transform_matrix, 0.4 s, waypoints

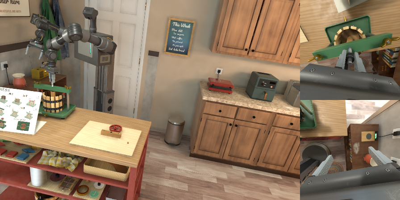R 447 -340 386, 33 -7 -94, 61 -75 27, 110. L 511 88 284, 0 0 -100, 8 -100 0, 23. Base. Camera 1377 1688 908, -75 -54 -38, -62 78 13
right matrix: 0.723 0.606 0.332 0.447 0.660 -0.748 -0.072 -0.340 0.204 0.271 -0.941 0.386; gripper: 0.110
left matrix: 0.997 0.079 -0.003 0.511 0.079 -0.997 0.001 0.088 -0.003 -0.001 -1.000 0.284; gripper: 0.023
base: 0.000 0.000 0.000

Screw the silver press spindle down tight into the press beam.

right matrix: 0.723 0.606 0.333 0.446 0.660 -0.748 -0.073 -0.340 0.205 0.272 -0.940 0.387
left matrix: 0.655 -0.756 -0.002 0.509 -0.756 -0.655 -0.005 0.089 0.003 0.005 -1.000 0.283; gripper: 0.000
